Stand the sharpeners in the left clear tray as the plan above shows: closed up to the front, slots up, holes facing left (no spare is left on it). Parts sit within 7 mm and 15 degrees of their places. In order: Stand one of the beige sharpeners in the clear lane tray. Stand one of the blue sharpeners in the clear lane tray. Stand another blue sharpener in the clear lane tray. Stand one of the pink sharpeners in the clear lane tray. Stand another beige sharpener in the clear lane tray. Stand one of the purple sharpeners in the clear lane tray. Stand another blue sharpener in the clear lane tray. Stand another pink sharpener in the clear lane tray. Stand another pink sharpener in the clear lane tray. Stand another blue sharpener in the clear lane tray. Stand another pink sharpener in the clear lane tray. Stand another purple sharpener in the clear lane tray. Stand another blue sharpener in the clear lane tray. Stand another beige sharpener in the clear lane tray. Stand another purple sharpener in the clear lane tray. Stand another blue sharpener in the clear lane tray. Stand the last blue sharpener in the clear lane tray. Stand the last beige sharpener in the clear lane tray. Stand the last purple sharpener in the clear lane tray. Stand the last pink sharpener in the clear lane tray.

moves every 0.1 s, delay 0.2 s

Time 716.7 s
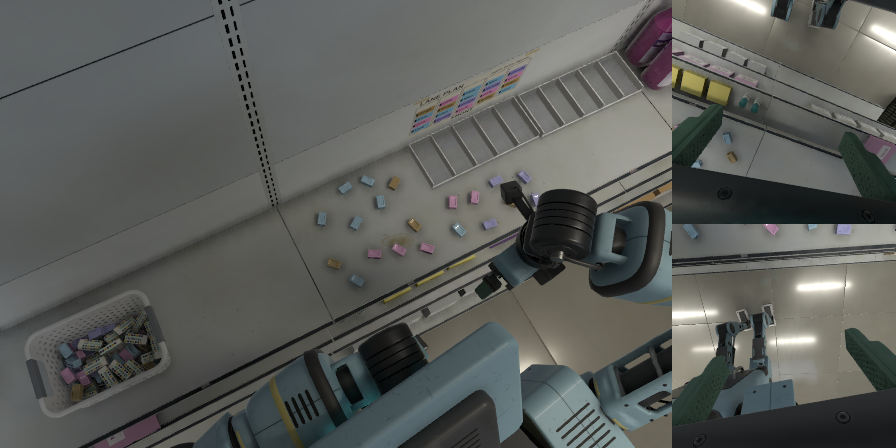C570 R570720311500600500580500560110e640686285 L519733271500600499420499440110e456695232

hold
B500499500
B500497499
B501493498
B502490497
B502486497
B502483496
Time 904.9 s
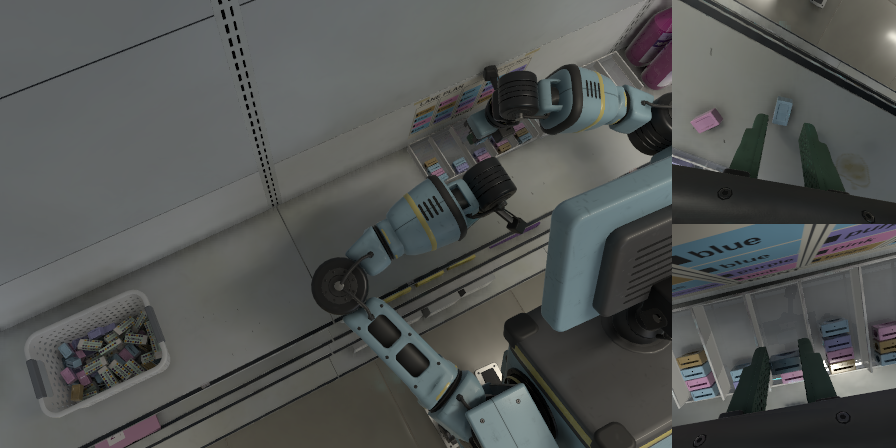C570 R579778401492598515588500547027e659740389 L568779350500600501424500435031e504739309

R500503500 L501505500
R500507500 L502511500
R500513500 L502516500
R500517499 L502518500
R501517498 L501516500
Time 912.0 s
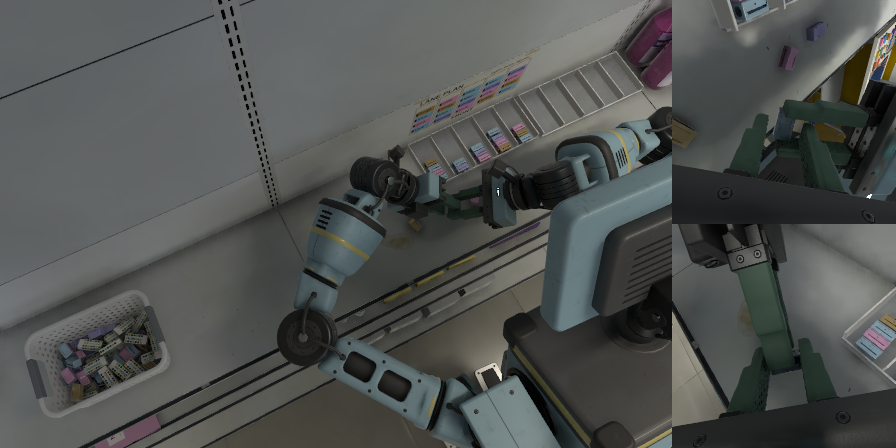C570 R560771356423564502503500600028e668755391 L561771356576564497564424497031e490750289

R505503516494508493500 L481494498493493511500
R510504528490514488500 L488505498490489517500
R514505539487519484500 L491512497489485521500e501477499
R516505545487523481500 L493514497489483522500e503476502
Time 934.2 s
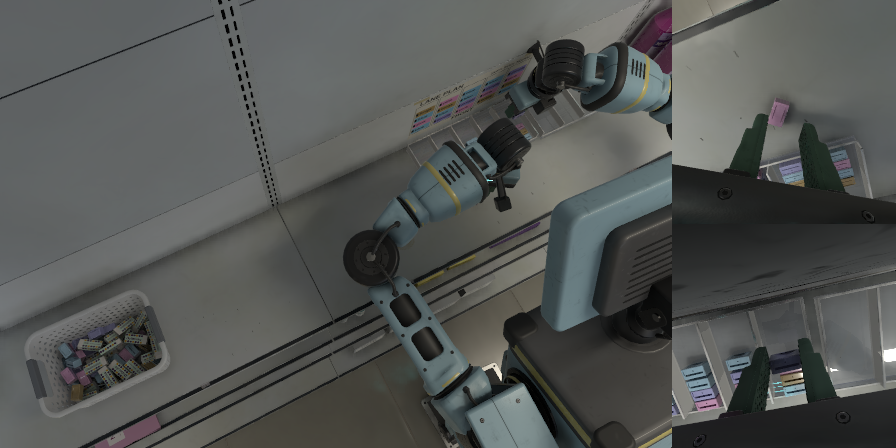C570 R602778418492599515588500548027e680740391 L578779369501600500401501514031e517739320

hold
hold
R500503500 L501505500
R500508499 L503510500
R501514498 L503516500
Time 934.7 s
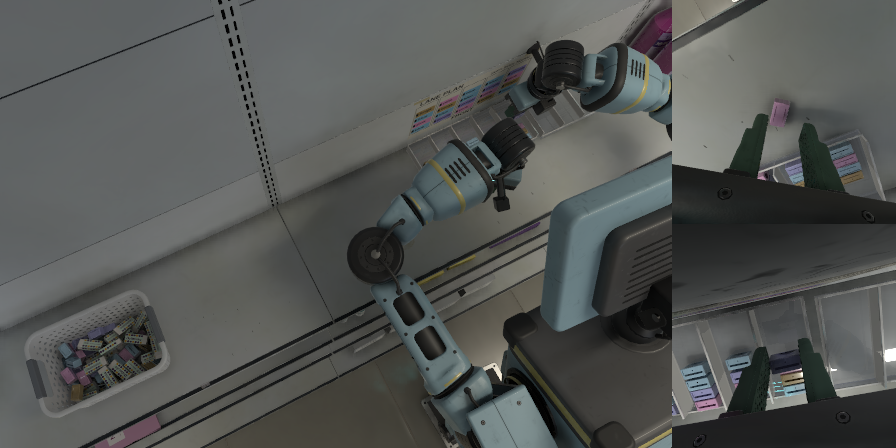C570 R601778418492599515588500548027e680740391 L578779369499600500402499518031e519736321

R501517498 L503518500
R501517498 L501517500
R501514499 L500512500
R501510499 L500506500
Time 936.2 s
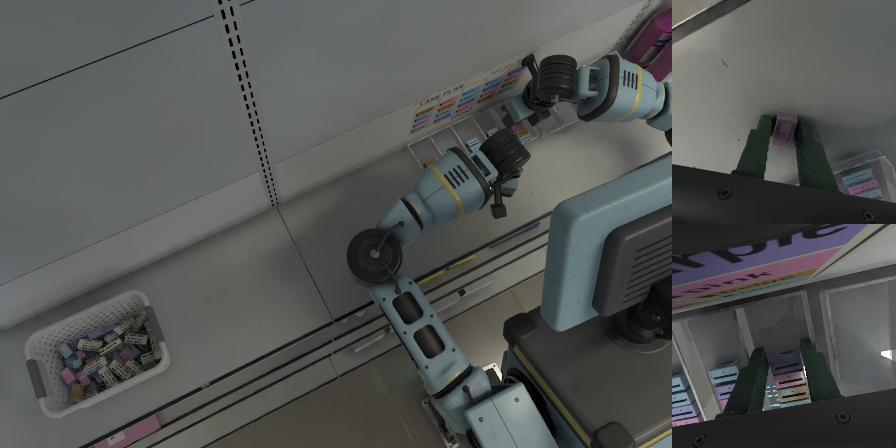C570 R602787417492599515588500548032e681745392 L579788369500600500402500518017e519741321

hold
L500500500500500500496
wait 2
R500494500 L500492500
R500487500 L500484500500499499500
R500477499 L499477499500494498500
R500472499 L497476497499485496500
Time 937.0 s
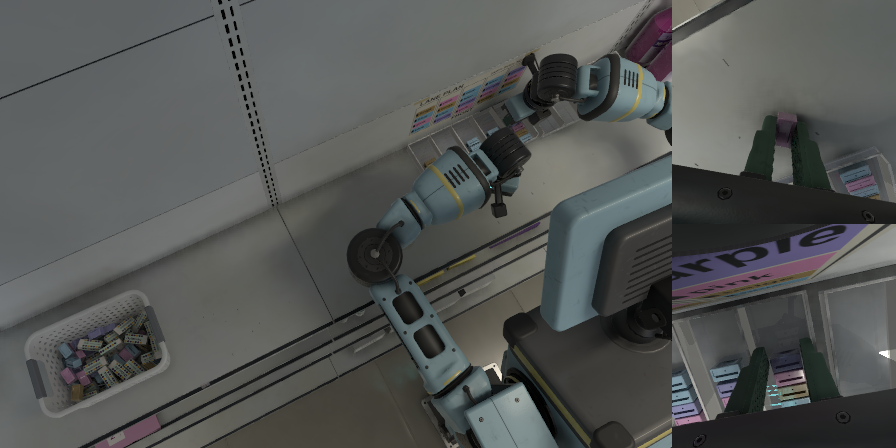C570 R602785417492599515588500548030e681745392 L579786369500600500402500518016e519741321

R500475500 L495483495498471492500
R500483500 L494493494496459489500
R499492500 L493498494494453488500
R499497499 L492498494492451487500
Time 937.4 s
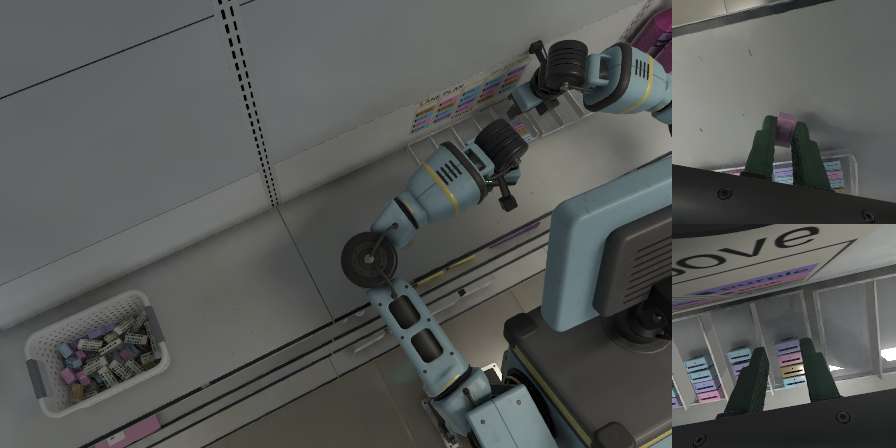C570 R602775416492599515588500548030e680740391 L578778367508600499401508487016e516737319

R497500494500497502500 L492498493489451487500e479504481
R492499487501493504500 L492498493486451487500
R483497471501485509500 L493497493484452487500
R474496457502478513500 L493498493482453487500
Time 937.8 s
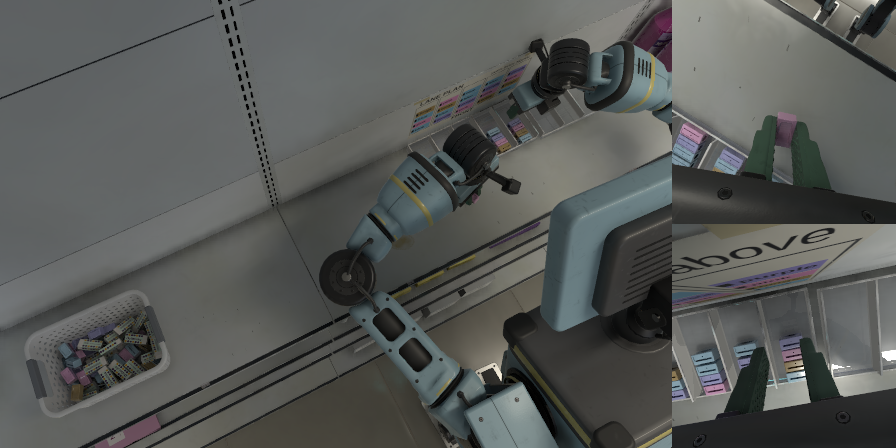C570 R601774415489598515586502550030e680739391 L574777365527596498438516424016e508740312

R470494449504475516500 L492497493480454487500
R468494446506473517500 L492497493477455487500
R468494445508473517500 L492497493475456488500e486503481
R468494445509474518500 L492497494473457488500e487501481
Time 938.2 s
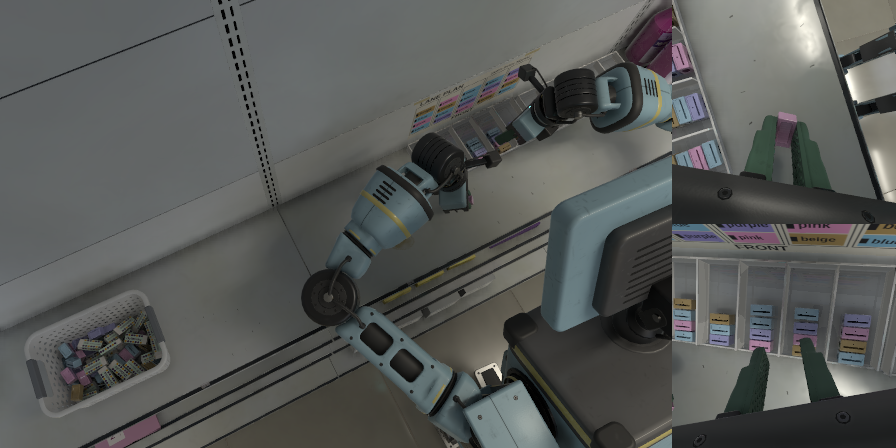C570 R590772396466593513565513575030e683742391 L571776362546589498503496400016e500743304

R468493445511476518500 L492497494471459487500e488502482
R468492446512477518500 L492497493469461487500
R470493449512479518500 L491497493466462488500
R474493455512482516500 L492496494466465488500
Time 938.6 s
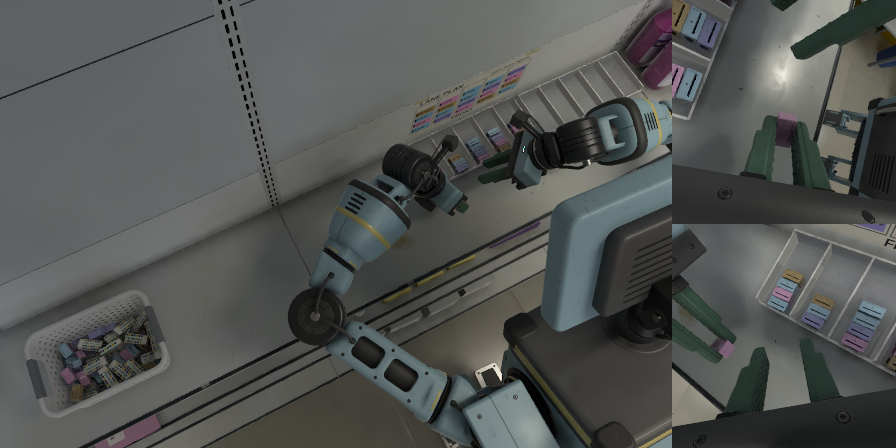C570 R576769373439579508528512595030e680747392 L568775359563578497555453431016e494745296

R484496470508488510500 L494497495472472490500
R492498486504494505500 L495498496479481493500
R498499496 L498499498489490497500
hold
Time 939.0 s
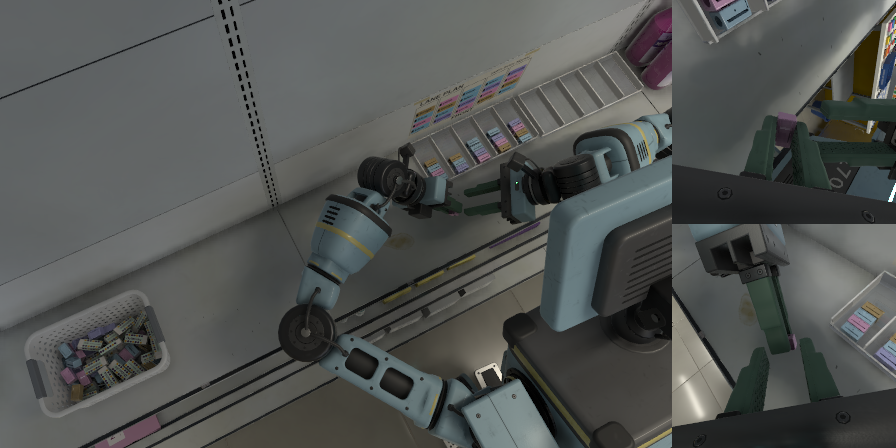C570 R567766356424565503505501600030e674751392 L564773357575566497565425488016e490746290

hold
R500500501500500500500 L500500500500500500500
R499501501500500500513
R496503500
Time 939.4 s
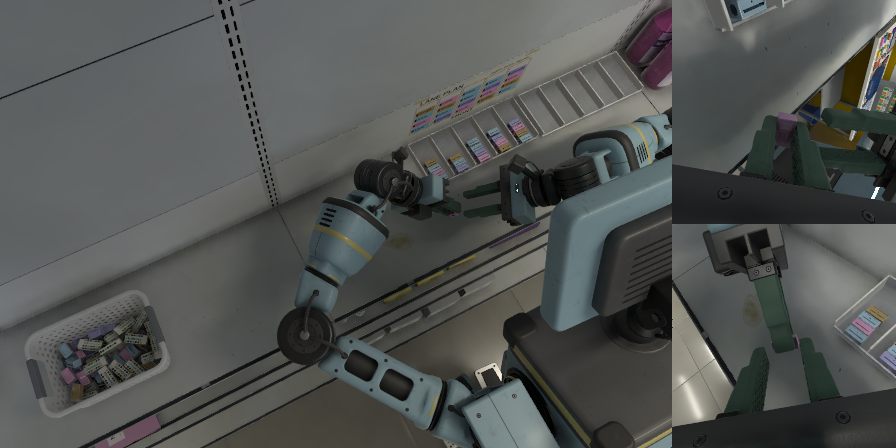C570 R567766356424565503504500600030e673752392 L564773356576564497564424497016e490746288

R492506500
R488510501
R485512501
R487511500
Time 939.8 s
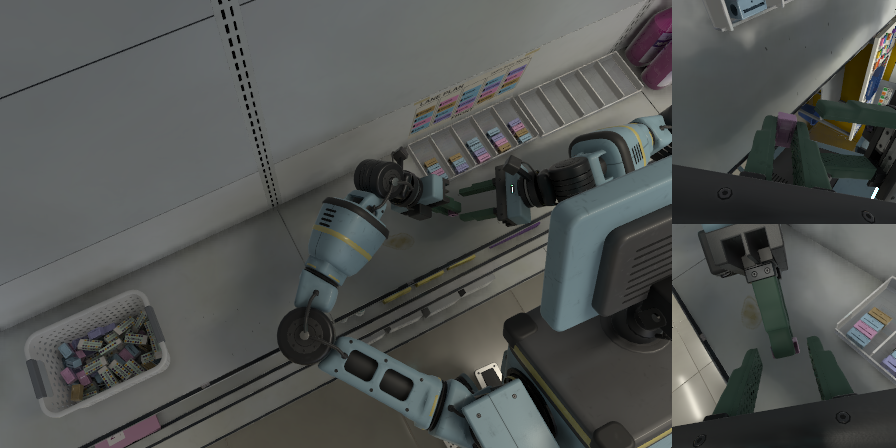C570 R564767356424564503504500600043e672752391 L564773356576564497564424497016e490746288

R491507500
R496503500
hold
hold
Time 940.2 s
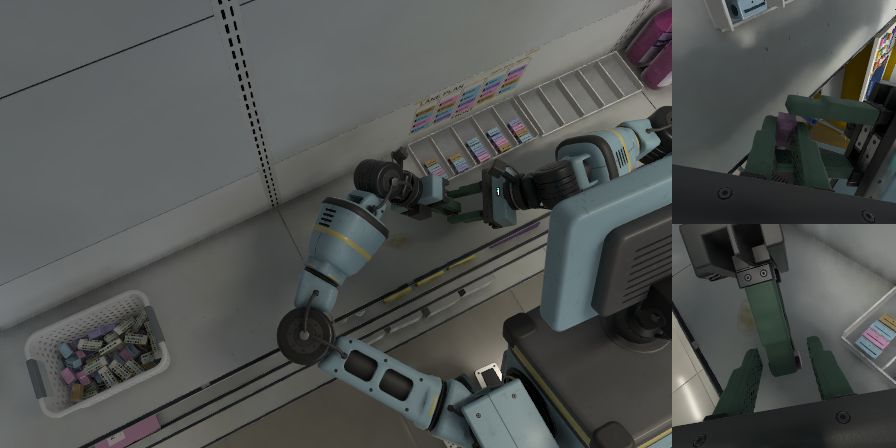C570 R559771356424565503504500600043e668755391 L564773356576564497564423497016e490746288

hold
R500500500500500500481
hold
hold
hold
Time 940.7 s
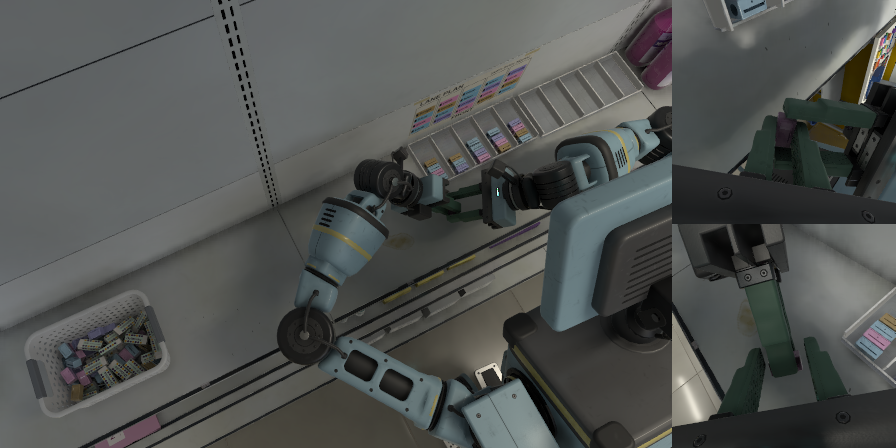C570 R559771356424564503504500600031e667755391 L564773356576564497564423497016e490746288

hold
R500500500500500500495
hold
hold
L500500500500500500515
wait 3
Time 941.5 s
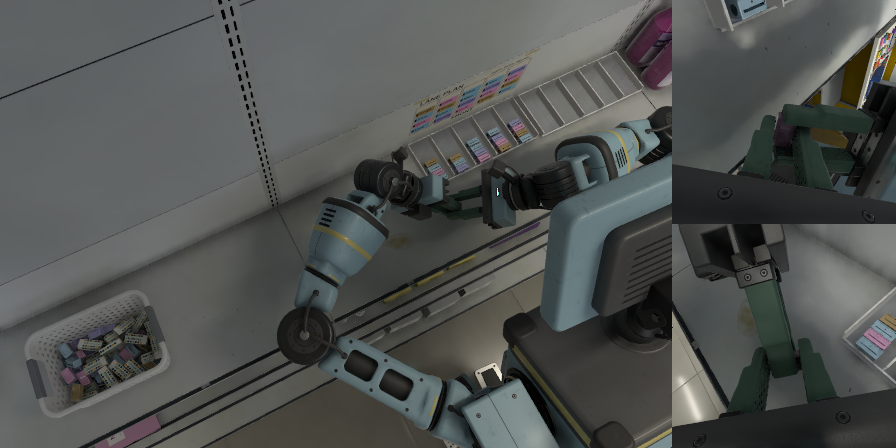C570 R559771356424564503504500600028e667755391 L564773356576564497564423497025e490746288

L496497500
L490491500
L482484500501501500500
R500500501 L475479500502502501500
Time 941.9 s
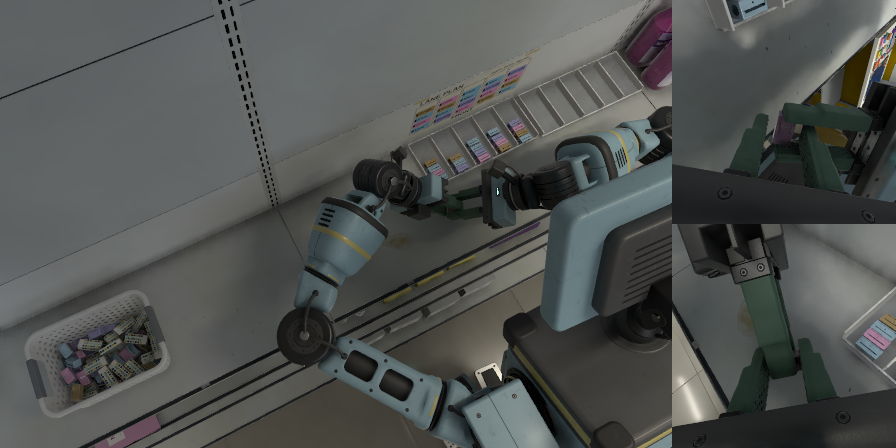C570 R560771356424564503504500600028e667755391 L563772356576564497564424497031e490746288

R501501506498503497500 L478480499509508504500e499487496
R502503516494509492500 L488486498520517509500
R503504526489515487500 L498493497529526514500
R504506534486520483500 L504498496532531517500
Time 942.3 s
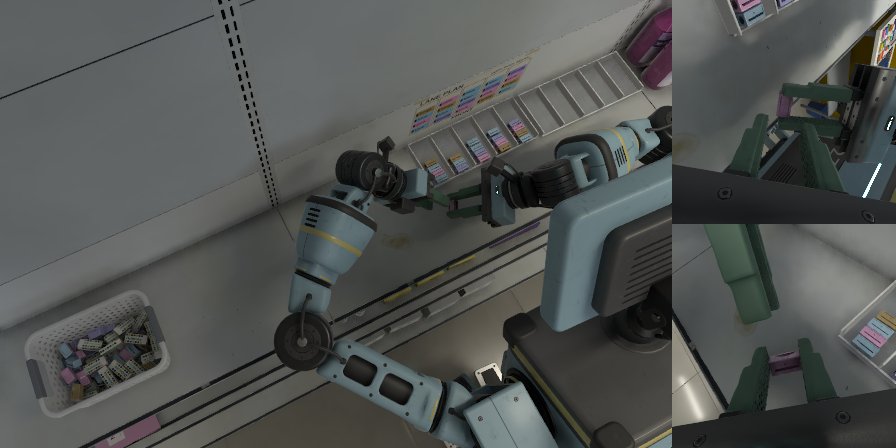C570 R560772358426567504507502600028e667755391 L554764356574568497566427484031e489743286

R505506539486524481500 L506499496532535518500
R505506540488527480500 L507499496530538518500
R505506540490528480500 L507498496528540519500e505489508
R506505540491529481500 L506498495525541520500
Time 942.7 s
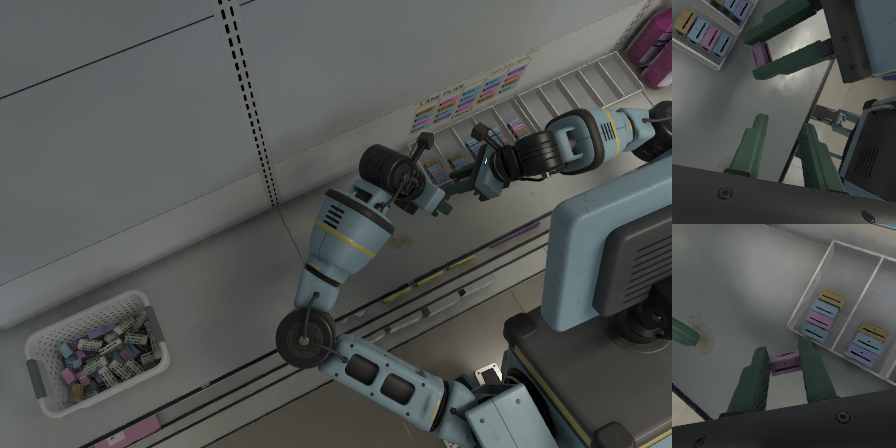C570 R562775373447584509540516590028e663749390 L556763355555583502557464426031e490740288

R506505539494529482500 L506498495522542520500
R505504538496528483500 L506498496519543521500
R504503530498522486500 L505498496516544522500
R503501519499514492500 L505497495513544522500e512484514
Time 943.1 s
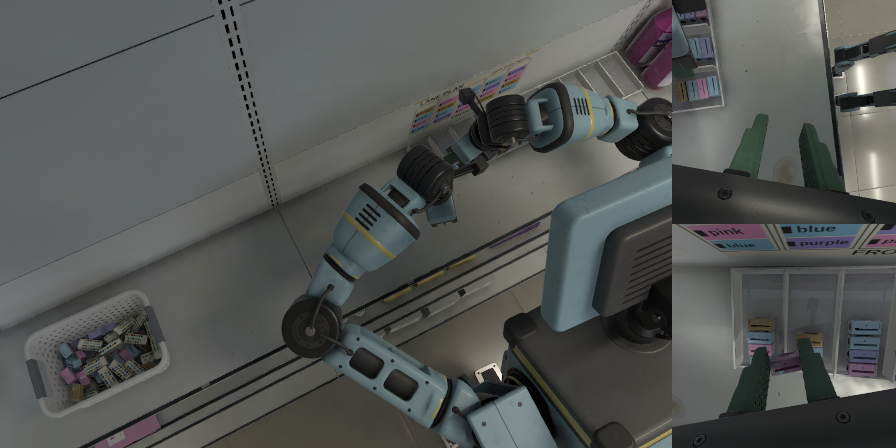C570 R564777390478597514577509563028e653742388 L558762353532594508504507400031e492735292

R502501509500507496500 L506497495509545522500
L506496495506546523500
R500500501 L506497496504541521500e514482513
L504497498502531516500e512478506
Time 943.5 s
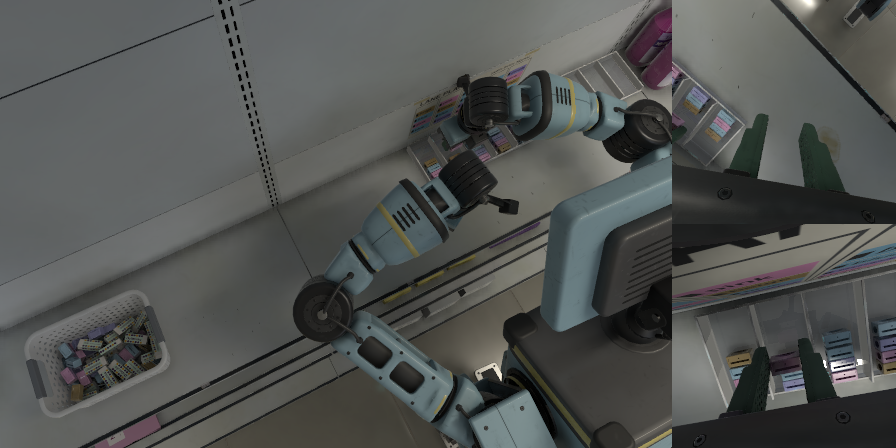C570 R565778397492599515588500548028e646739385 L560761351507599512438514423031e497730298

L502498498501519510500e508483502
L501499499500508505500
L500500500500502501500
hold
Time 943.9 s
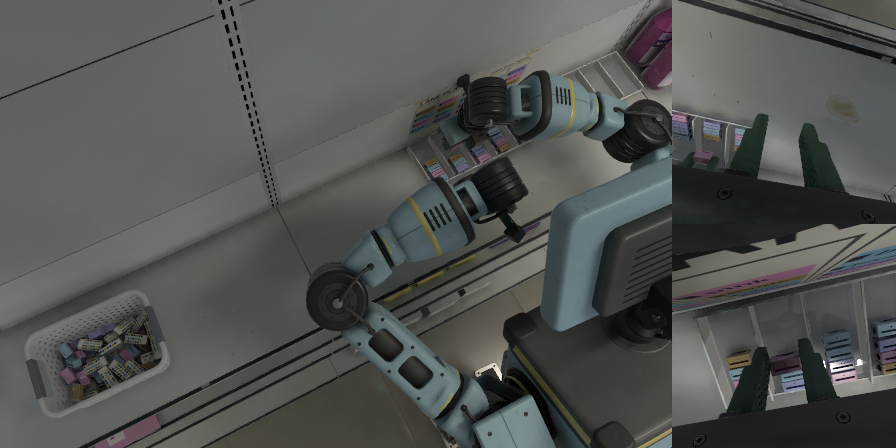C570 R565778398492599515588500548028e645739385 L562760350492598516411500454031e502723301

hold
R499504501
R499509501
R499514501
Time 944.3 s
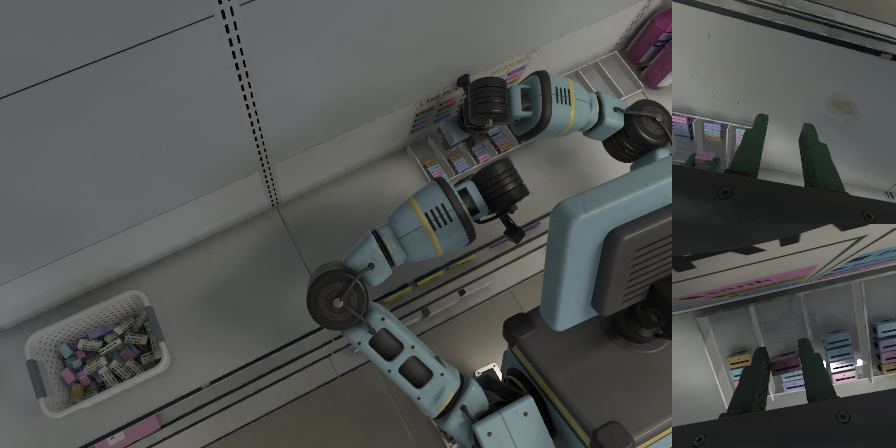C570 R565778398492599515588500548028e645739385 L562760350492598516411500454031e502722301

R500517500
R500518499
R501516499
R501510499
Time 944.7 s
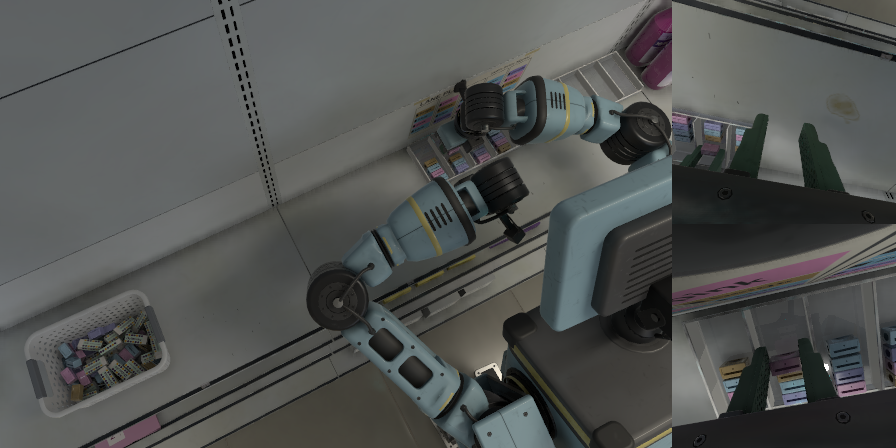C570 R565784398492599515588500548028e646742385 L562760350492598516411500454031e502722301

R500506499
hold
hold
hold
R500500500
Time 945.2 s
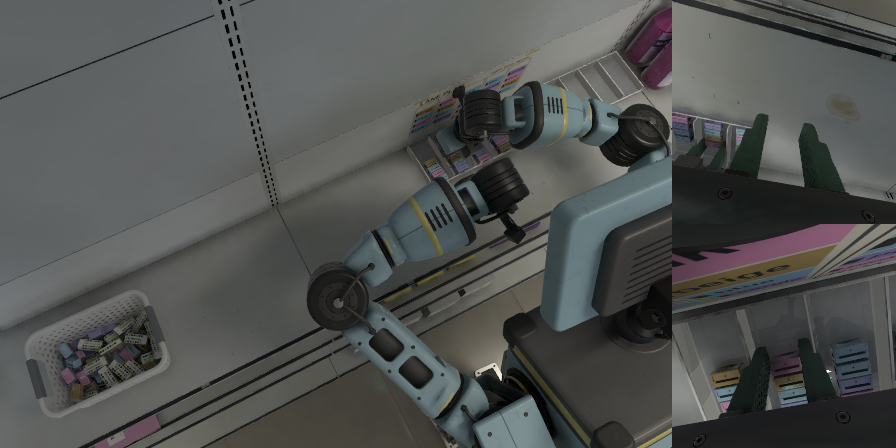C570 R565788397491599515588500548028e646744386 L562760350492598516411500454031e502722301

hold
hold
hold
R500500500500500500510
R500500500500500500503
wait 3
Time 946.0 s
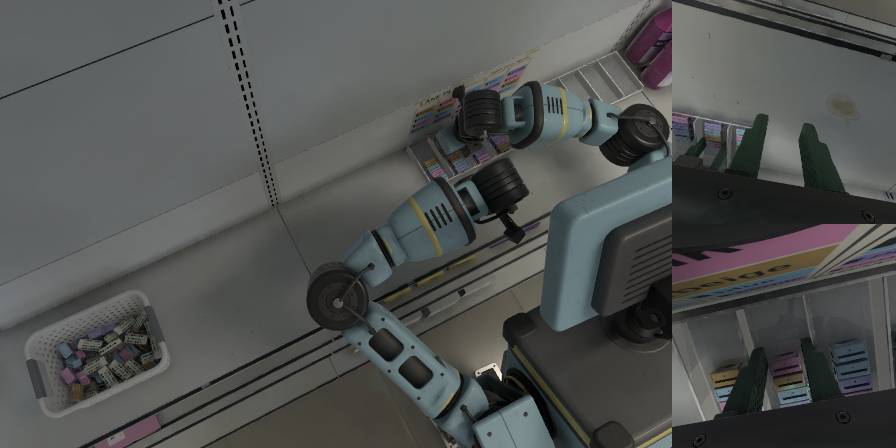C570 R565788397492599515588500548031e646744386 L562760350492598516411500454031e502722301

hold
R500493500
R500485500
R500476499
R502471499
R513472498
